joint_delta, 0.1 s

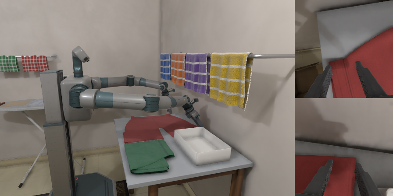R joints 87 22 -97 57 68 -54 44, 925 -202 850, 57 0 -82, 0 -100 0, 52. L joints 91 24 -98 64 84 -72 41, 826 202 848, 25 0 -97, 1 -100 0, 56. Torso joints 616. Base. Camera 222 -1350 1392, 23 94 -24, 97 -24 0

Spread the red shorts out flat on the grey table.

R500499501499501499499500 L500503500506499500503500 B500500500
